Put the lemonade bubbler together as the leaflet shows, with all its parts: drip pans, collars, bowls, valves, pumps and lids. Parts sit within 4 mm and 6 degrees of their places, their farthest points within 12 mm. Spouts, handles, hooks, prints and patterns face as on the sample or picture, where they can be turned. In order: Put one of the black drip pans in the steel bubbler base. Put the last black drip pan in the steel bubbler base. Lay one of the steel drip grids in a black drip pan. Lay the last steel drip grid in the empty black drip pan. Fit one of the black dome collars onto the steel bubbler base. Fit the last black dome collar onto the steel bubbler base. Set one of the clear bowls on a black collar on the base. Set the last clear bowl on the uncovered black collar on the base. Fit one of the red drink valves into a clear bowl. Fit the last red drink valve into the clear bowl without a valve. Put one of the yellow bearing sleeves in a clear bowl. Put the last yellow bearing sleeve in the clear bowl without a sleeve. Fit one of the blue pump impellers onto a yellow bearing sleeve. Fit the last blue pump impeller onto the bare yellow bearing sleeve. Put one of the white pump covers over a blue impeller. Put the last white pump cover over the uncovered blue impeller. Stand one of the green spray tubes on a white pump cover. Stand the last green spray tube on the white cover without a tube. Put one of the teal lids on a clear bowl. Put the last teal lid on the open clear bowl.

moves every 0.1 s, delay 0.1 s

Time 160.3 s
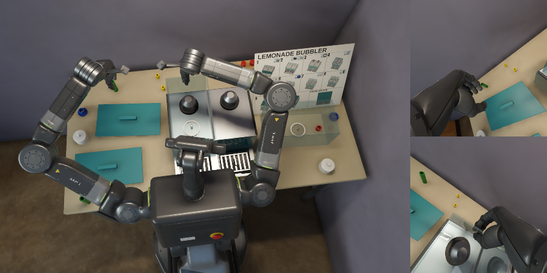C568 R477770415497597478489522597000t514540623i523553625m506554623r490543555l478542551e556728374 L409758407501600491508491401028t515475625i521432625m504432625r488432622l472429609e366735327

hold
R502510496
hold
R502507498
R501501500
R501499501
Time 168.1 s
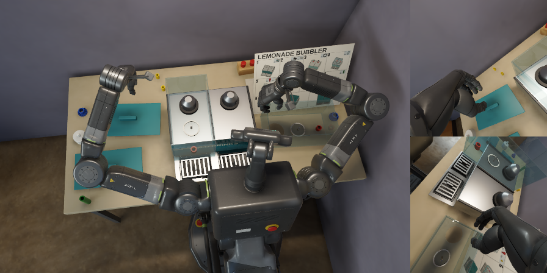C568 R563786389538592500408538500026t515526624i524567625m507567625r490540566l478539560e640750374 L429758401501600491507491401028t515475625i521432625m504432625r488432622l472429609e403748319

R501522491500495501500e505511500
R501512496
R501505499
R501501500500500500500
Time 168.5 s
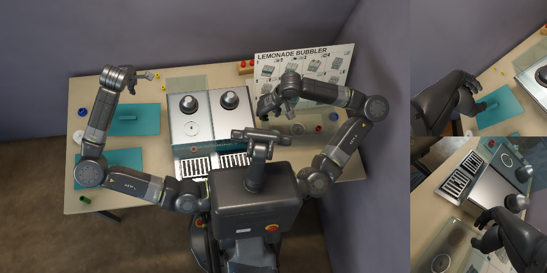C568 R563793387537593502407537496026t515526624i524567625m507567625r490540566l478539560e641753374 L429758401501600491507491401028t515475625i521432625m504432625r488432622l472429609e403748319

hold
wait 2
R501505499t500499500i500501500m500502500
R501513500
R503521500
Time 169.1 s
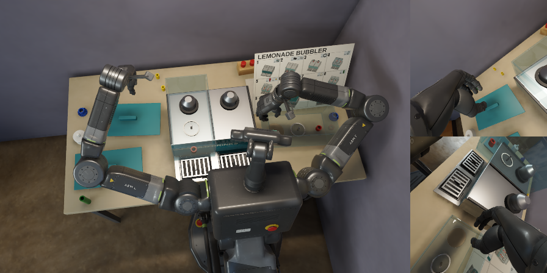C568 R563794387537593502407537496027t515526624i524568625m507568625r490540566l478539560e641754374 L429758401501600491507491401028t515475625i521432625m504432625r488432622l472429609e403748319

R505525500
R507525499
R507524499
R507520499m499499500
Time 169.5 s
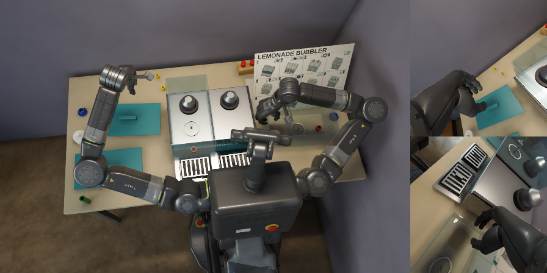C568 R564806387537593502407537496029t515525624i524569625m507569625r490540566l478539560e644760374 L429758401501600491507491401028t515475625i521432625m504432625r488432622l472429609e403748319

R505514500t500502500i500501500m499500500e505504497
R501508499t500504500
R498506499
R497505499t500504500i500501500
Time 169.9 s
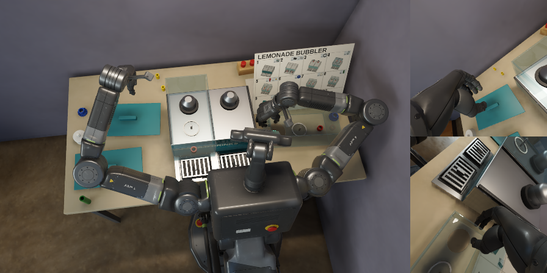C568 R564809387537593503407537496026t515528624i524570625m506569625r490540563l478539560e644760374 L429758401501600491507491401028t515475625i521432625m504432625r488432622l472429609e403748319

R498503500t500503500
Rt500503500
Rt500503500i500501500
L501498498
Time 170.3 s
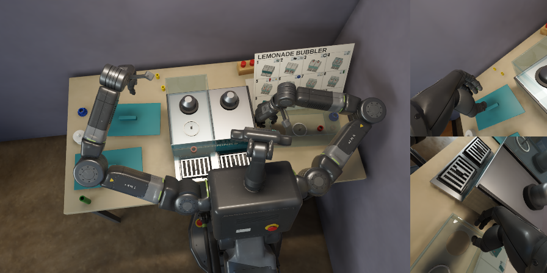C568 R564810387537593502407537496023t515532624i524571625m506569625r490540566l478539560e643761374 L429758402501600491507491401028t515475625i521432625m504432625r488432622l472429609e403748319

Rt500503500
Ri500501500
Rt500503500
hold
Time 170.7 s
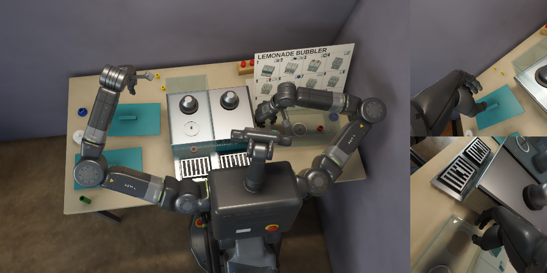C568 R564810387537593502407537496019t515537624i524572625m506569625r490540566l478539560e643761374 L429758401501600491507491401028t515475625i521432625m504432625r488432622l472429609e403748319

Rt500503500i500501500
hold
Rt500503500
Ri500501500
Rt500502500
Rt500502500
Rt500499500
Rt501510496i499494499m500495498r500500499l501500499
Rt503527486i498485497m500486495r500500497l501500497
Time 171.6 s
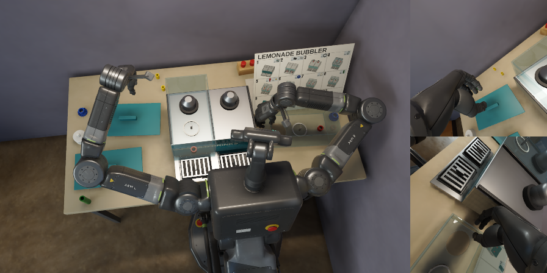C568 R564810387537593502407537496014t516541624i524572625m506568624r490540566l479539560e643761374 L429758401501600491507491401028t515475625i521432625m504432625r488432622l472429609e403748319

Rt506540473i498477493m499479490
Rt507541470i498481493m499482491r500500497l501500497
Rt507541470m499483492r500500497l501500497
R500497499i498488496
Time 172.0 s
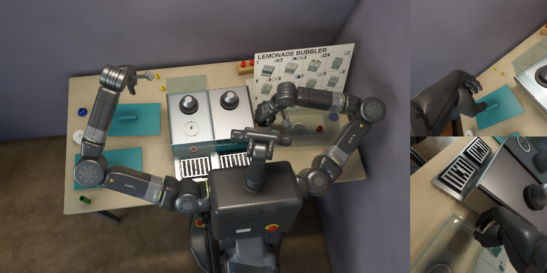C568 R564810387538593502408538495000t515545622i522560622m504561622r490542564l480539556e643761375 L429758401501600491507491401028t515475625i521432625m504432625r488432622l472429609e403748319

R501494499m501483492r500500497l500500498
R502490499r500500497l500500498
R503486499i499487495
R503484499t507540471i499486494r500500497l500501498
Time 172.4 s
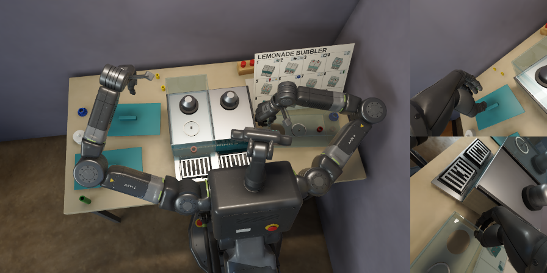C568 R564808387537593502407537495000t516546622i522561623m504561622r490543561l479539554e644760374 L429758402501600491507491401028t515475625i521432625m504432625r488432622l472429609e403748319

R502487499
R501490499
R500493499500501496500t506539472m501481491r500501498l500501499
hold
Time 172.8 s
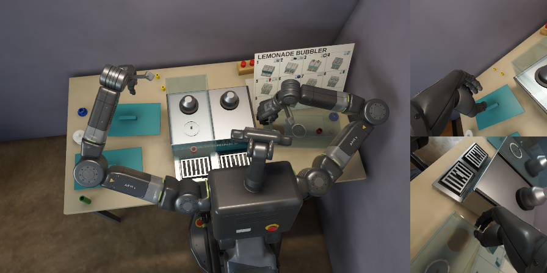C568 R565804387535594502406535496001t516546622i522562623m504562622r490543558l479540552e645759373 L429758401501600491507491401028t515475625i521432625m504432625r488432622l472429609e403748319

R500497499500500495500
Rt505539472i499484494r500500498l500501500
hold
R500493500500501497500
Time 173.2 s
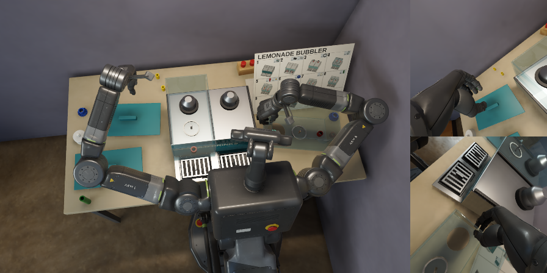C568 R565804387537593502407537496001t517546622i522562623m504562622r490544556l478541551e644759373 L429758401501600491507491401028t515475625i521432625m504432625r488432622l472429609e403748319

R500485502500503498500
R501474505500507500500
R502462508500512503500
R504456511501515504500e508488489 Le500501501
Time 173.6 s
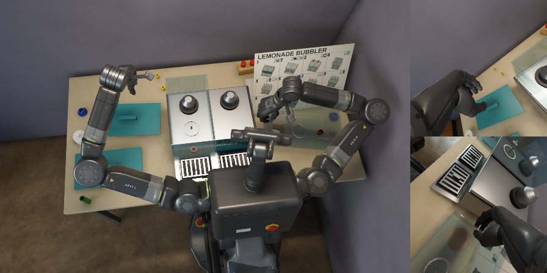C568 R565795389531595499405531505001t517546622i523562623m504562622r490544556l478541551e646757371 L429758401501600491507491401028t515475625i521432625m504432625r488432622l472429609e403748319

R505456514501516504500e507487489 Le500501502
R506460517502516504500t504538473m501480490e507489491
R507465519502517503500e505491492 Le500500500
R509468521502517502500e505492494
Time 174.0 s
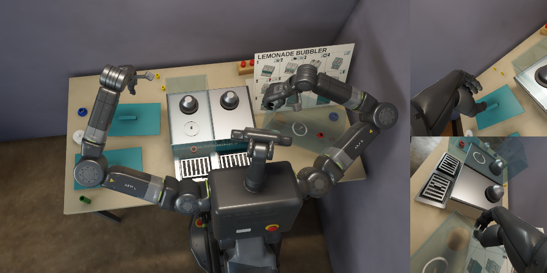C568 R567780396520598496406520529001t517546622i523562623m505562622r490544556l478541551e649753367 L429759402501600491507491401028t515475625i521432625m504432625r488432622l472429609e403749320

R510466521503517502500e503489494
R510471520502517502500e502493496
R510470522502518502500e501493497
R508470522501518502500e499490498
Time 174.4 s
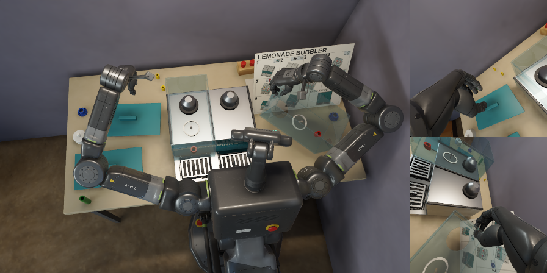C568 R571769405511599497414512550001t517546622i523562623m505562622r490544556l478541551e650750364 L429758401501600491507491401028t515475625i521432625m504432625r488432622l472429609e403748320

R505469520501517502500e496488500
R498468519501518501500e489483504
R490467518500518500500e481479509
R478466516498518498500t503538474e471473513
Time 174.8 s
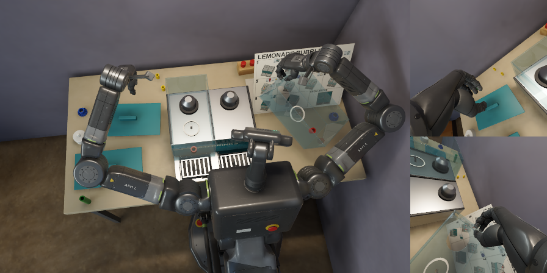C568 R572757414504600498430504571001t517546622i523562623m505562622r490544556l478541551e646743365 L429758401501600491507491401028t515475625i521432625m504432625r488432622l472429609e403748319

R467466513497518497500e461469516
R459466511496518496500e452465515
R456466510495518495500e445464512
R455474506493518495500e442468509
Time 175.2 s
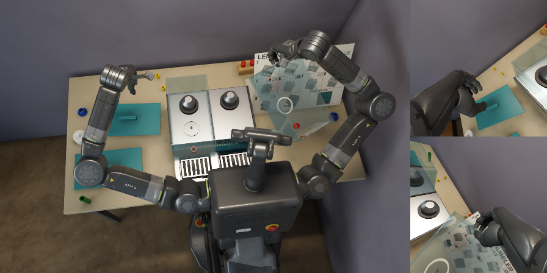C568 R558744420505600495450507587001t516546622i523562623m505562622r490544556l478541551e627729372 L429758402501600491507491401028t515475625i521432625m504432625r488432622l472429609e403747319

R454487501491516495500e442476508
R455501496489514494500e446486507
R458511492487512494500e451494507
R464517489487510495500e458501507
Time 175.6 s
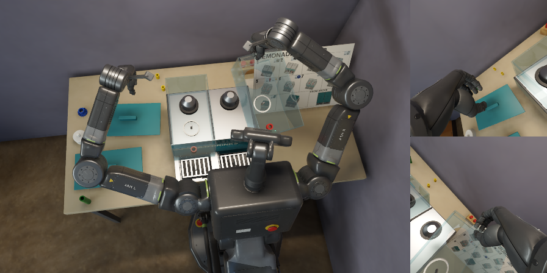C568 R536742420509598481474521594001t516546622i523562623m505562623r490544556l478541551e605721375 L429758401501600491507491401028t515475625i521432625m504432625r488432622l472429609e403747319

R468517489487509496500e463504505
R476513491488507497500e470505504
R485506494491504498500e480504502
R493502496494502499500e489504501
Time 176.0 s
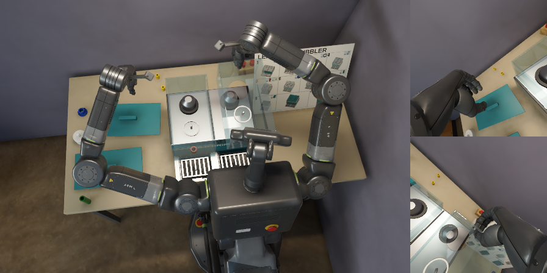C568 R525749416509595469484532593001t517546622i523563623m505562623r490544556l478541551e593722378 L429758402501600491507491401028t515475625i521432625m504432625r488432622l472429609e403747319

Re493503500
R501498500495500500500t502538474i498483493m500479489
hold
hold
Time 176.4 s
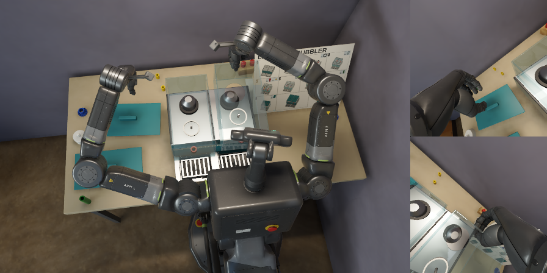C568 R524749416509594467485534593001t517546622i524562623m510563623r490544556l478541551e592722378 L429758402501600491507491401028t515475625i521432625m504432625r488432622l472429609e403747319

Ri497484494m496481491
R502496498496500500500
hold
R502497499
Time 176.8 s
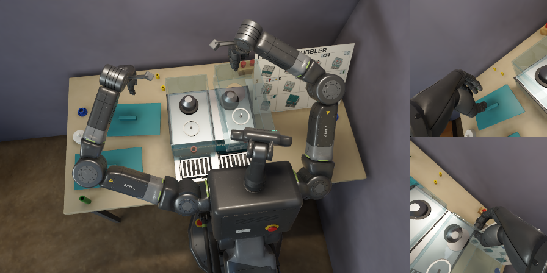C568 R524749416508594466485535593001t516546622i523561623m510564622r490544556l478541551e592722378 L429758401501600491507491401028t515475625i521432625m504432625r488432622l472429609e403747319

R502498499496500500500
Ri498485494m495479490
R499499498496501500500
R496503498496503499500
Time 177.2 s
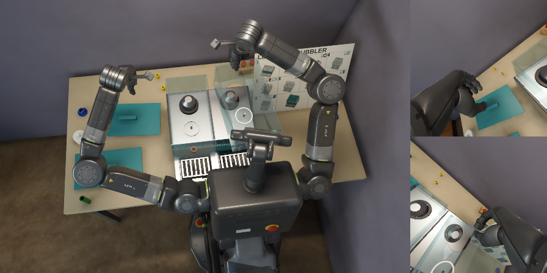C568 R524749416507594466485535592001t515547622i523561623m510564622r490544556l478541551e592722378 L429758401501600491507491401028t515475625i521432625m504432625r488432622l472429609e403747319

R494509498496504499500
R494514498496504499500t505537474
R497517499496503499500
R500519499
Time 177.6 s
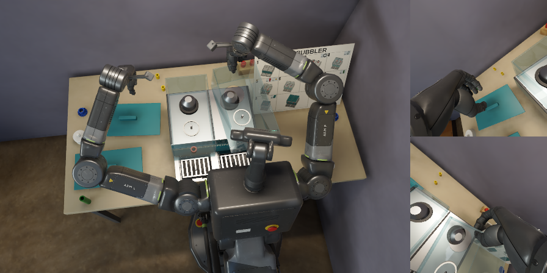C568 R521755416506593464489536593001t515547622i523561623m510564622r490544556l478541551e591725380 L429758401501600491507491401028t515475625i521432625m504432625r488432622l472429609e403747319

R501517499
R502511499t506537474m495478489
R502504499e500502499
Re500499499
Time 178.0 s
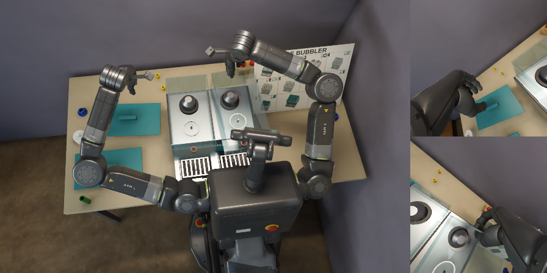C568 R521762416506593464489536593001t514547622i522562623m501564622r490544556l478541551e593727381 L429758401501600491507491401028t515475625i521432625m504432625r488432622l472429609e403747319

R501497499m504476487
hold
hold
R501497499496501500500t504537475m500478489
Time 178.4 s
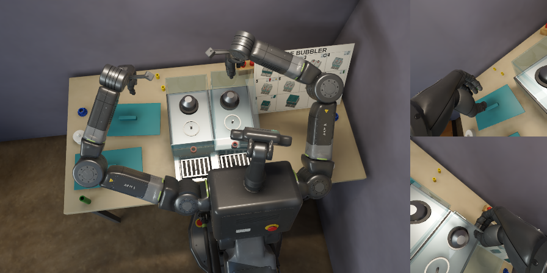C568 R521762416506593464490536593001t517547622i522562623m506563622r490544556l478541551e593726381 L429758401501600491507491401028t515475625i521432625m504432625r488432622l472429609e403747319

hold
hold
R501499498497498500500m496479490
R501501498497495499500
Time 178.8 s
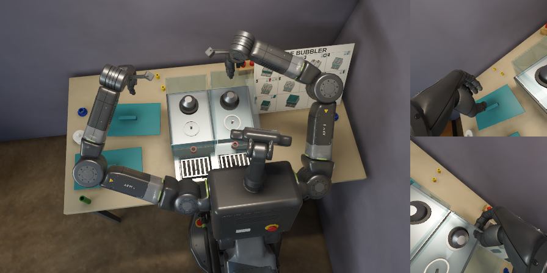C568 R521763416506593464489536593001t517546622i523562623m510563622r490544556l478541551e593726381 L429758401501600491507491401028t515475625i521432625m504432625r488432622l472429609e403747319

R501503498499496499500
R501503497502498500500
hold
hold
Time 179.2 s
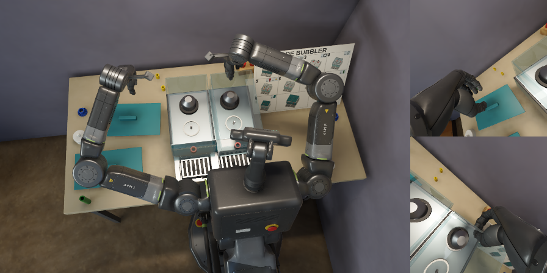C568 R521765415508595469485532594001t517546622i523561623m510563622r490544556l478541551e595727381 L429758401501600491507491401028t515475625i521432625m504432625r488432622l472429609e403747319

hold
hold
R501497500501500501500
R501497501504500501500
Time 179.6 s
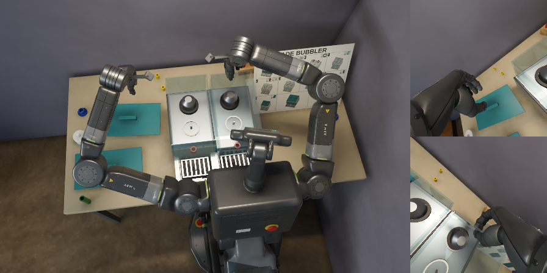C568 R521765415508595469486532594001t517546622i523561623m510563622r490544556l478541551e595727381 L429758401501600491507491401028t515475625i521432625m504432625r488432622l472429609e403747319

R502497502505500501500
R502498502504500500500
R501501502501500500500
R501503502498500500500
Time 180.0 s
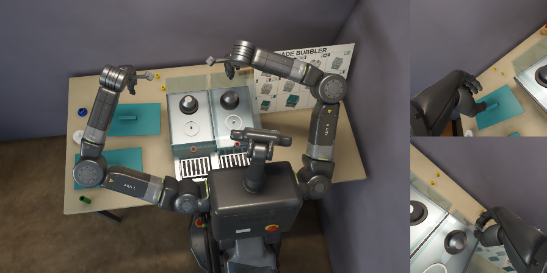C568 R521765416507597477485524596000t516547622i522561623m510562622r490544556l478541551e596726381 L429758401501600491507491401028t515475625i521432625m504432625r488432622l472429609e403747319

R501505502497500500500
R501507502497500500500t505538473i499486495m495480489
R501510501497500499500
R502512500497500499500
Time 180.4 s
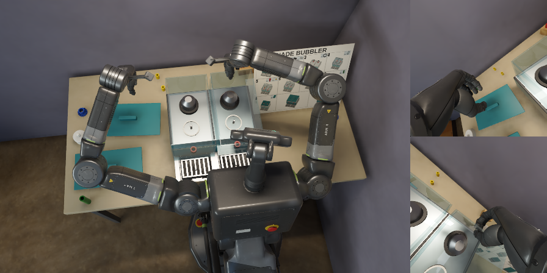C568 R520767418507596474485527595000t516547622i524560623m510561622r490544556l478541551e596728382 L429758401501600491507491401028t515475625i521432625m504432625r488432622l472429609e403747319

R502512499
R502513497
hold
hold
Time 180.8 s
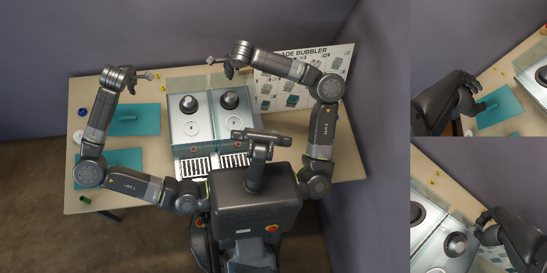C568 R521769418506596474486527595000t516547622i524560623m510561622r490544556l478541551e596729382 L429758401501600491507491401028t515475625i521432625m504432625r488432622l472429609e403747319

hold
R502509497
R501511497
R501513497
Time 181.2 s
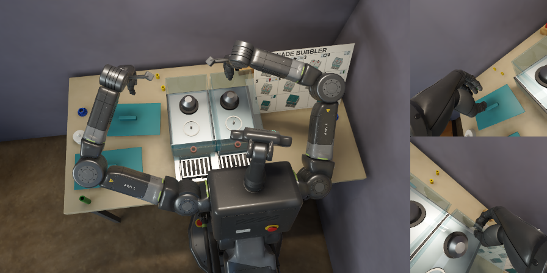C568 R520770418507596474486527595000t516547622i524560623m510561622r490544556l478541551e596729383 L429758401501600491507491401028t515475625i521432625m504432625r488432622l472429609e403747319

R502513496
R502512496t506539470i497486494m495483493
R503511496497500499500
hold
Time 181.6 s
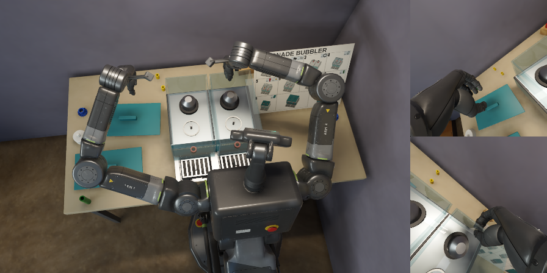C568 R520770418506596473485528595000t516547621i523561623m505561622r490544555l478541551e596730383 L429758401501600491507491401028t515475625i521432625m504432625r488432622l472429609e403747319

hold
R502511497
R502508499
R501502501
R500498502499500499500
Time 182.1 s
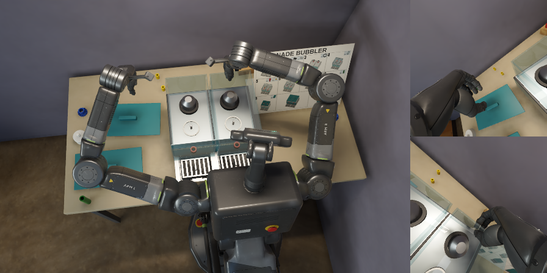C568 R520770418507596472485528595000t516547621i522561623m504561622r490544555l478541551e595730383 L429758401501600491507491401028t515475625i521432625m504432625r488432622l472429609e403747320

Re499496497
R501500500503500500500t503522488i499492497m501491496
R502500499t501500500i500499500m500500499
Rt500499500i500501500m500501500
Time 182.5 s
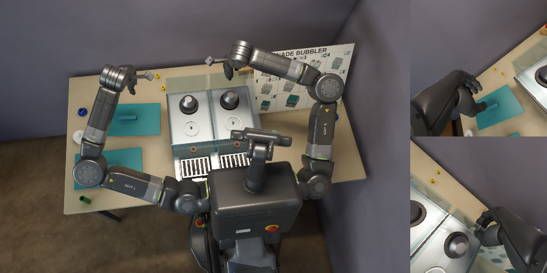C568 R520770418507597475485526595000t516546622i522562623m505561623r490544556l478541551e596729382 L429758401501600491507491401028t515475625i521432625m504432625r488432622l472429609e403747319

R501500499t500499500i500501500m499502500
Rt500499499i500502500m500503500
Rt500499499i500503500m500503500
Rt500498499i500503500
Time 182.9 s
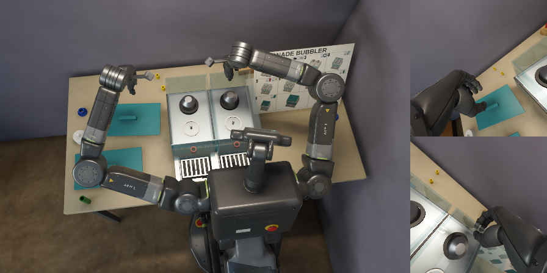C568 R520770419507596474485526595005t516544622i522563623m504564623r490544556l478541551e595729383 L429758401501600491507491401028t515475625i521432625m504432625r488432622l472429609e403747319

R501498498t500498500i500501500m500499500
R501492498t500498500i500499500m500498500
R501483499t499490502i501501501m501499501r500500503l501498503
R501470500t499488503i501502502m501501502r500499504l500498505
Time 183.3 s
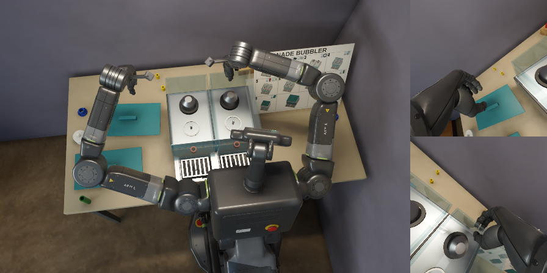C568 R520768418507596474485527595008t516541622i522565623m504563623r490544556l478541551e595728382 L429758401501600491507491401028t515475625i521432625m504432625r488432622l472429609e403747319

R501463502500501500500t499487502i501504502m502505502r500497507l500499504
R501468515500504501500t500490501m501505501r500498504l500500502e483491493
R501481529500507502500m501504501l500500502e480498497
R504501539500510502500r500500502
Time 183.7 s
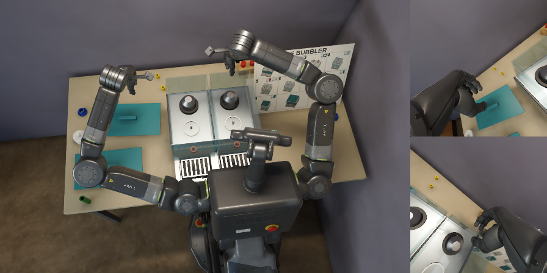C568 R520756423505596474489526596027t515526624i524569625m506568625r490541562l478540556e589725380 L429758401501600491507491401028t515475625i521432625m504432625r488432622l472429609e403748320

R508518540501513501500
R513532536501515500500r500500502l501500502
R516538531501515499500r500500502
R517540529501515498500e498518510
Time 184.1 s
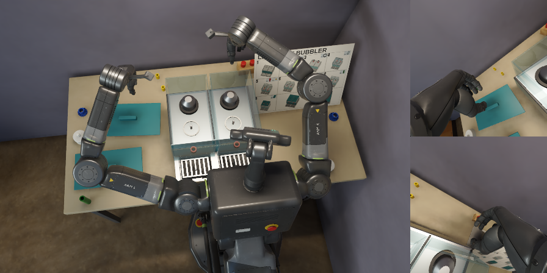C568 R524767440499596474510526596029t515525624i524569625m506569625r490541565l479539558e586732384 L429758401501600491507491401028t515475625i521432625m504432625r488432622l472429609e403748320

R517540528501515498500r500499501l500500501
R517540528502514498500
R517541528501514498500
R517541529501515498500
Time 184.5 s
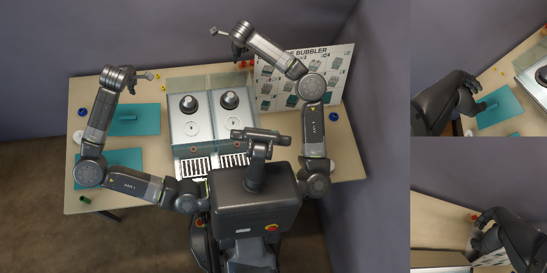C568 R531784453497597475530525592029t515525624i524569625m506569625r490540566l479539559e585740389 L429758401501600491507491401028t515475625i521432625m504432625r488432622l472429609e403748319

R516541528501515498500
R516541528501515498500
R516539526502514498500
R515536520506511497500e490521504
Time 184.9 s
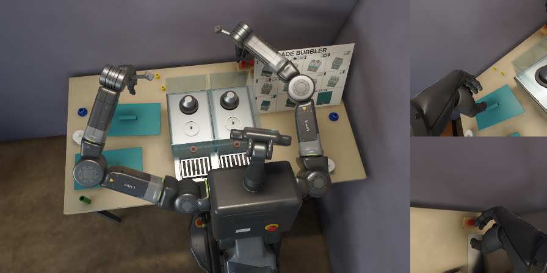C568 R537800464495597476548523584029t515525624i524569625m506569625r490540566l479539559e578753392 L429758401501600491507491401028t515475625i521432625m504432625r488432622l472429609e403748319

R513530512510507497500e505509504
R511520505510504497500
R507511500507502498500
hold
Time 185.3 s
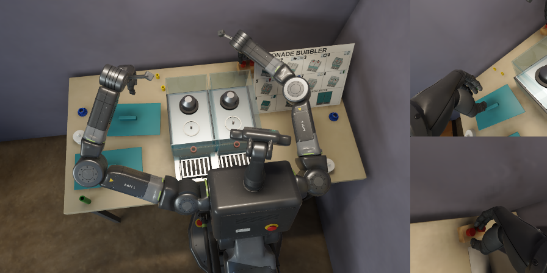C568 R542812469498599489557510581029t515525624i524569625m506569625r490540566l479539559e581754393 L429758401501600491507491401028t515475625i521432625m504432625r488432622l472429609e403748319

R501500499
hold
hold
hold
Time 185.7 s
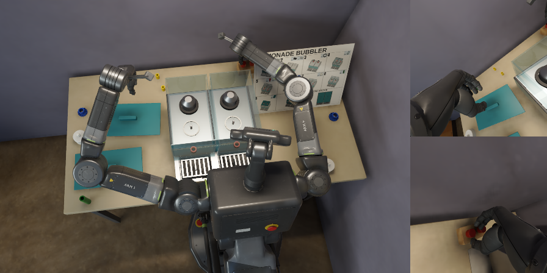C568 R542812469498599490557510581029t515525624i524569625m506569625r490540566l479539559e582754393 L429758401501600491507491401028t515475625i521432625m504432625r488432622l472429609e403748319

R501504498504499499500
R501509497507499498500
R501512497507500498500
R501512498505500499500
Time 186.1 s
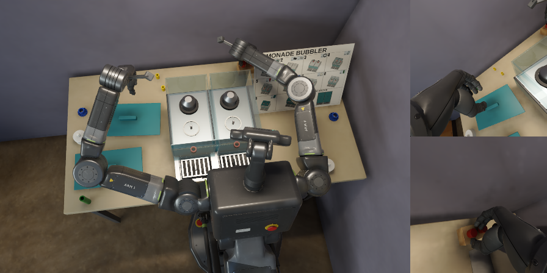C568 R542816469500600498557501582029t515525624i524569625m506569625r490540566l479539559e584754393 L429758401501600491507491401028t515475625i521432625m504432625r488432622l472429609e403748319

R501512499
R501510499501500500500t500501500i500499500m500499500
R501506499t500504499m500498499
R501503499t500501500m500499500
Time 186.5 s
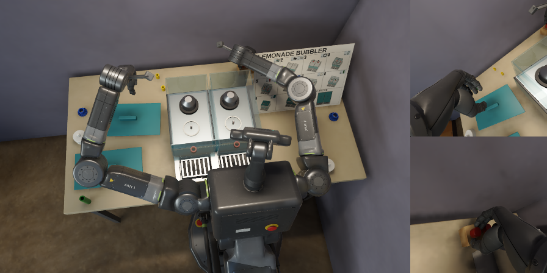C568 R542820469501600499557500582027t515526624i524568625m506568625r490540566l479539559e585756394 L429758401501600491507491401028t515475625i521432625m504432625r488432622l472429609e403748319

Rt500502500m500498500
Rt500506499i500497499m500497499r500500497l500500498
Rt500500501i500499500m500498500r499500500l501500500
Rt500502501i500497501m500496501r500500501
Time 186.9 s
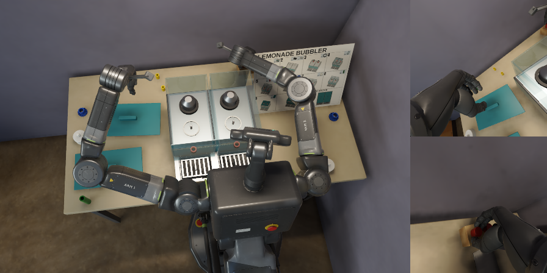C568 R542820469501600499557500582022t515529624i524567625m506566625r490540565l479539559e585756394 L429758401501600491507491401028t515475625i521432625m504432625r488432622l472429609e403748319

Rt500502501m500496501
Rt500505500i500495500m500495500l500500501
Rt500501499i500494499m500500499
Rt500503499i500498499m500498499
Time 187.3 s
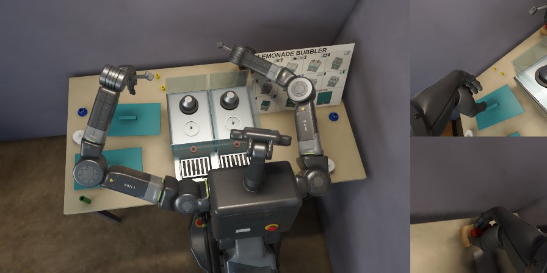C568 R542820469501600499557500582019t515529625i524563626m506563626r490540566l479539560e585756394 L429758401501600491507491401028t515475625i521432625m504432625r488432622l472429609e403748319

Rt500508498i500498499m500496498r500500499l500500499
Rt501509498r500500497l500500497
R501498498i499497499
R501495499m500496499r500500497l501500497
